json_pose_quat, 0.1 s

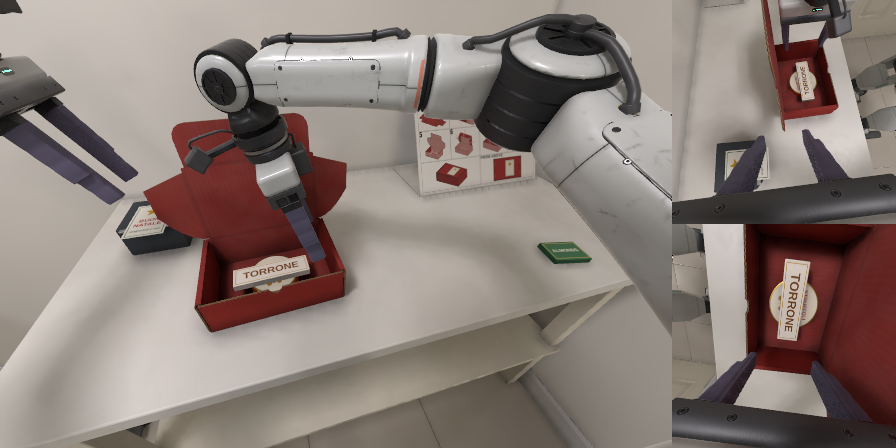R 490 -74 114, 0 -27 -96, 100 -1 1, 90. L 572 202 218, 0 -41 -91, -100 -3 1, 60. Base. Head -16 39. Camera 152 -24 411, 75 -22 -63, -28 -96 0
{"right": {"position": [0.490, -0.074, 0.114], "rotation": [0.099, 0.703, 0.698, -0.096], "gripper": 0.090}, "left": {"position": [0.572, 0.202, 0.218], "rotation": [0.150, 0.702, -0.681, 0.147], "gripper": 0.060}, "base": [0.000, 0.000, 0.000], "head": [-0.281, 0.680]}

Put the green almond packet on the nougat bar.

{"right": {"position": [0.491, -0.132, 0.117], "rotation": [0.080, 0.714, 0.691, -0.083]}}
